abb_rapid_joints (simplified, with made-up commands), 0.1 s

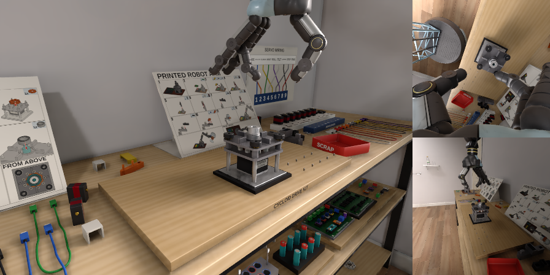R joints -46 42 -7 128 25 12 -11, 437 314 268, 0 0 -100, 89 45 0, 60, tips 0 -43 167, 30 125 157, 0 41 169, -30 122 159. Torso joints 859. Camera 73 726 293, 80 -53 -29, -55 -83 -1
MoveAbsJ [-46.1,42.3,-7.2,127.6,25.0,11.6,-10.6], v10, fine, tool0;
g_MoveTo 60.4;
Set_thumb [0.0,-43.0,166.8];
Set_index [30.3,125.0,156.5];
Set_middle [0.0,40.7,168.7];
Set_ring [-30.3,122.4,159.1];
Set_torso [858.5];

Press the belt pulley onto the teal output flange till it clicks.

Stop;
